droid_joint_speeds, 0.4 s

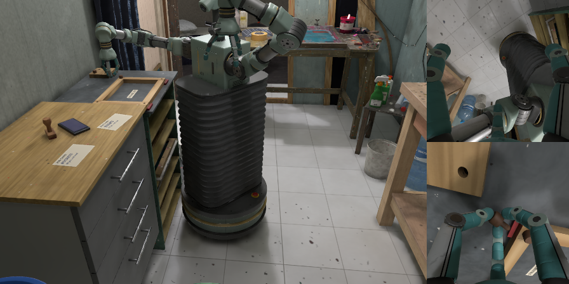R joints 90 75 -70 98 -142 142 29, 416 -486 956, 0 0 -100, -49 87 0, 17, tips 0 -16 146, 13 7 146, -16 9 146. L joints 170 58 -122 104 -117 164 -75, 274 358 1210, 0 0 -100, 68 -74 0, 142, tips 0 82 147, 71 -41 147, -71 -41 147. Torso joints 264. Base. Camera 1113 1346 1599, -53 -68 -51, -78 62 -2

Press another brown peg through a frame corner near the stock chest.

[0.12, -0.33, -0.21, -0.33, 0.06, -0.16, 1.49, 0.99, 0.000, 0.000, 0.000, 0.000, 0.000, 0.000, 0.000, 0.000, 0.000, -0.01, 0.01, 0.01, 0.01, 0.00, 0.00, 0.01, 0.00, 0.000, 0.000, 0.000, 0.000, 0.000, 0.000, 0.000, 0.000, 0.000, 0.004, 0.000, 0.000, 0.000]
